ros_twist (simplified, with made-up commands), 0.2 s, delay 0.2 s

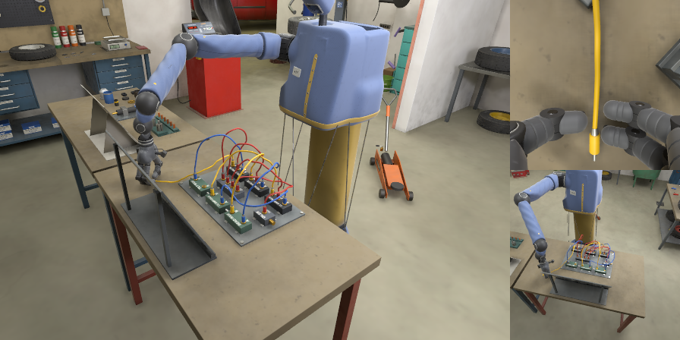R 963 -66 7, 0 1 -100, 80 60 0, 15, tips 0 -20 158, 15 18 160, -15 18 160. Base. Camera 1379 1229 830, -52 -69 -51, -80 60 1

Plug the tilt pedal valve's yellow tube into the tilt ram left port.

twist: {linear: {x: -0.001, y: -0.002, z: 0.000}, angular: {x: 0.00, y: 0.00, z: 0.00}}
gripper: {position: 0.015}
thumb: {thumb_x: 0.000, thumb_y: 0.000, thumb_z: 0.000}
index: {index_x: 0.000, index_y: 0.000, index_z: 0.000}
middle: {middle_x: 0.000, middle_y: 0.000, middle_z: 0.000}
cmd_vel: {linear: {x: 0.000, y: 0.000}, angular: {z: 0.00}}
